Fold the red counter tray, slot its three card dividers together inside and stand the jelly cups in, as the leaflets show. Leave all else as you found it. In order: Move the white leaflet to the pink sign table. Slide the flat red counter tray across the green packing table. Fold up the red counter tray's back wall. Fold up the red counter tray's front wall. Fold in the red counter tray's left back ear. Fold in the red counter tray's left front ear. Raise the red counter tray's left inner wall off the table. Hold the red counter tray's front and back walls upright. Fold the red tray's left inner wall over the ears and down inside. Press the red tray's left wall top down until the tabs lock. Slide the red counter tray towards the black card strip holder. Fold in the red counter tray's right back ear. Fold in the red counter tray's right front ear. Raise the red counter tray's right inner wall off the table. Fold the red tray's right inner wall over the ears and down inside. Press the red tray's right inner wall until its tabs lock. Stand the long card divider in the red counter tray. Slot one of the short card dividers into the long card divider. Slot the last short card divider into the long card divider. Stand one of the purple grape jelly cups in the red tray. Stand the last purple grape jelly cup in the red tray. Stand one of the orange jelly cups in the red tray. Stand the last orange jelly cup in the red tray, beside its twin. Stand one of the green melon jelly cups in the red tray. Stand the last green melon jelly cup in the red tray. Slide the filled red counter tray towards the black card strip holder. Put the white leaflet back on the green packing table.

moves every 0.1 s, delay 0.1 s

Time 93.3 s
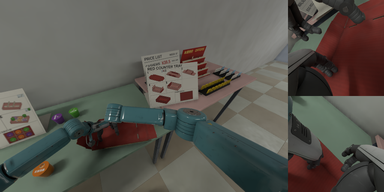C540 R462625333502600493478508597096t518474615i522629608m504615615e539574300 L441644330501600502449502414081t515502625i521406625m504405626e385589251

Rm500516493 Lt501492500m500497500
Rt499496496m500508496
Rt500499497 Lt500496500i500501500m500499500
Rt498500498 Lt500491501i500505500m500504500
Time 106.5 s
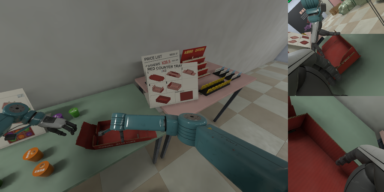C540 R464636332502600493478507597096t510467611i521604625m504636615e541579298 L396627321514599503402514484029t515476625i521432626m504432625e374574251

L526515506502500490500t500499500i500499500m501500500
L527508506502500491500i500497501m500499501e506509502
L527503506501500492500m500497501
L527501506501500492500
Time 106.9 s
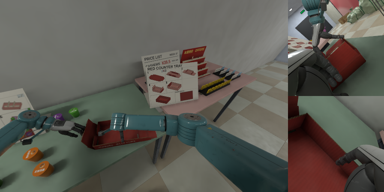C540 R464636332502600493477507597096t510467611i521604625m504636616e541579298 L408632323530595505406530484026t515474624i521432625m504433625e379580252

L527500506501500493500
L525499506501500495500
L523499506
L521499505500500499500
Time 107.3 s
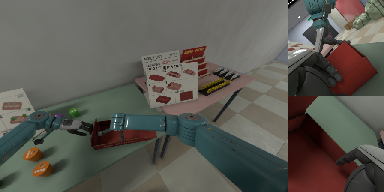C540 R464636332502600493477507597096t510467611i521604625m504636616e541579298 L419632325536593506408537484026t515474624i521432626m504433625e381584253

L518500504
L515502504m500497501
L511503503i500494501
Li500491502m500493503
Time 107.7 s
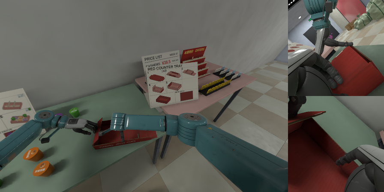C540 R464637332502600493477507597096t509468611i521604625m504636616e542579299 L424631326537593507409537484020t515474624i521440623m504437623e382585254

R504514502506500501500 Li501489502m500492503
Li501487503m500490504
Li501486503m500490504
Lm500490503
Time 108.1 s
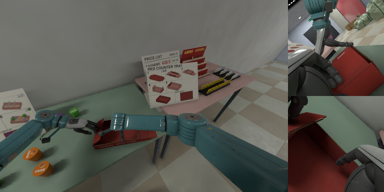C540 R464636332502600493478507597096t509468611i521604625m504636616e542579298 L424631326537593507409538484023t515474624i521437624m504435624e382585253

Li500487503m499490503
Li500489502m499491502
hold
Li500498500m500496501
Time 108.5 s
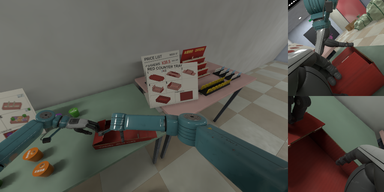C540 R464636332502600493478507597096t509468611i521604625m504636616e541579298 L425631326537593507409538484032t515474624i521425626m504429626e382585253

Li500501500m500497502
Li500502500m500498502
Li500504500
Li500505499m500498501
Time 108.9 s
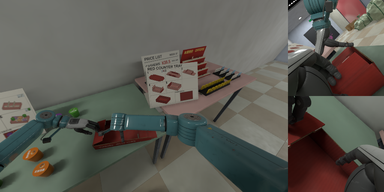C540 R464636332502600493478507597096t509468611i521604625m504636616e541579298 L425631326537592507409538484031t515474624i521427626m504430626e382585253

Li500505499m500499501
hold
L500506501
L501510501m500499500
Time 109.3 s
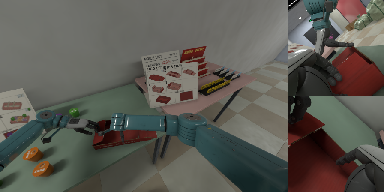C540 R464636332502600493478507597096t509468611i521604625m504636616e541579298 L425631326538592507409538484028t515474624i521432626m504430626e383585254

L501513500m501500500
L500513500m500500501
L502510501
L506506503499500503500i500501500m500501501
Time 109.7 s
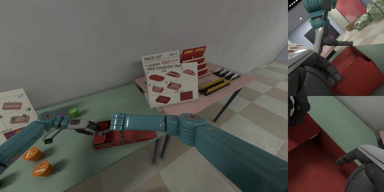C540 R464636332501600493478507597096t509468611i521604625m504636616e541579298 L426633326538592507409539485028t515474624i521432625m504431625e383586254

L509505504498500505500
L509506504497500508500
L507508503497500511500m500501501
L505510502497500513500
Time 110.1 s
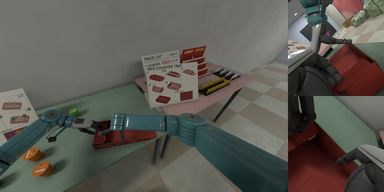C540 R464636332502600493478507597096t509468611i521604625m504636616e541579298 L429634327529596505406529484027t515475624i521433625m504431626e384585255

L503511501497500516500m500501500
L503512501496500518500
L503513501496500519500e501492512
L502514501496500518500m500501500
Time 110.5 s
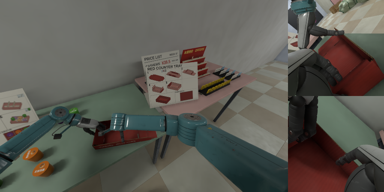C540 R464636332502600493478507597096t509468611i521604625m504636616e541579298 L430638327506600501402506483028t515476625i521433625m504431626e384583259

L501513501496500516500t500498500i500499500
L501511501497500513500
L500508501498500509500t500497500m500501500
hold
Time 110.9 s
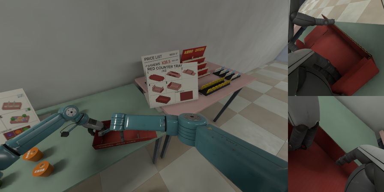C540 R464636332502600493478507597096t509468611i521604625m504636616e541579298 L430641327487599498402487483028t515475625i521431625m504432626e386582263

L500503502500500501500i499501500
Lt500498499m500501499
L499502501
Lt501493498i500504499m500503499
Lt502482495i500511497m500506498
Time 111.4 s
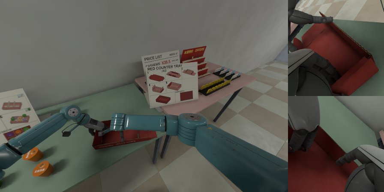C540 R464636332502600493478507597096t509468611i521604625m504636616e541579298 L430642327486599498402486483027t515474624i520432626m504432625e386582263

Lt503472491i500518494m500510497
Lt503470489i500518494m500510497
Lt503472489i500512496
Lt503476490i499508497m500504499
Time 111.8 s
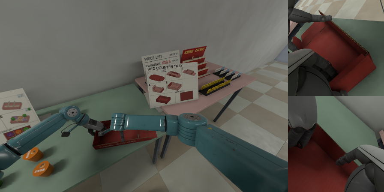C540 R465636332502600493478507597096t507468611i521604625m504636616e542579298 L429642327486599498403485483007t516465622i521444622m504441622e386582263

Lt503476490i499509497
Lt503475490i499510497m500504499
hold
L505500502t503475489
L504500502
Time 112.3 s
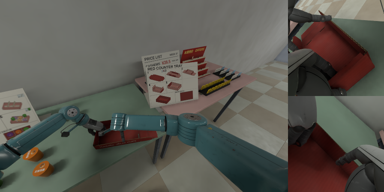C540 R465636332502600493478507597096t507468611i521604625m504636616e542579298 L429642327486599498403485483004t515464623i520445623m504444623e386582263

L503500502
L503499502
L502499502
Lm501504498
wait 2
R503506503t499502501i500501500m501498501
R503496503t501500500i500501500m500500501
